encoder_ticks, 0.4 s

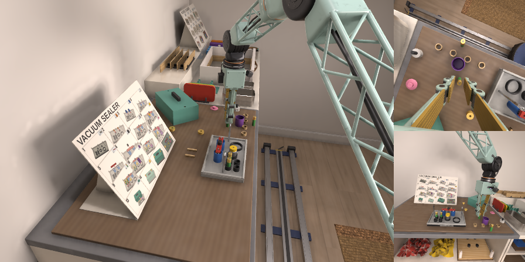R joints 62 50 73 0 58 101, 467 -839 68, 0 0 -100, -28 96 0, 30. Torso joints 69. Base. Camera 387 225 674, 17 -82 -55, -97 -22 2
2759,2616,2874,2048,2704,3200,30,69,0,0,2048

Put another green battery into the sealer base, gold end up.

2759,2617,2873,2048,2706,3201,10,69,0,0,2048
